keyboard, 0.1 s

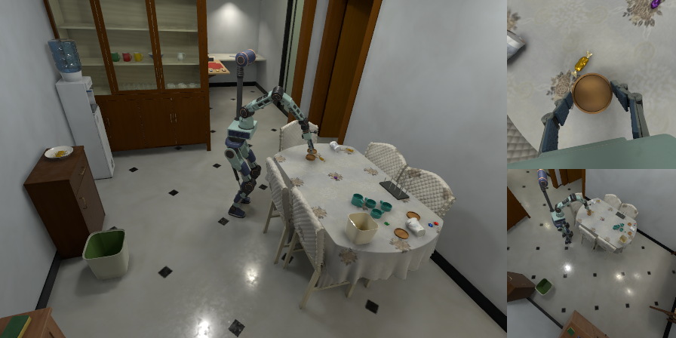R 602 1161 2136, 41 91 -10, -24 1 -97, 86. Base. Camera 2031, 3 55 83, 100 -6 0

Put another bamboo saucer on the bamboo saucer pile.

> f2 x6
